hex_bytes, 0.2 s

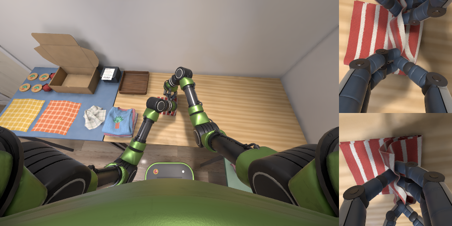R 9 755 507, 0 100 -3, 99 -1 -13, 0, tips 0 -6 145, 12 4 146, -12 3 147. L 3 753 429, 0 88 47, 100 1 -4, 0, tips 0 6 144, 12 -1 146, -12 -2 146. Base. Head 0 63. Camera 829, 0 89 45, 100 0 0

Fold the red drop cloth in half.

803742898800800800FFF8008008008008008008008008007BE757893800800800FFF800800800800800800800800800800800800800800
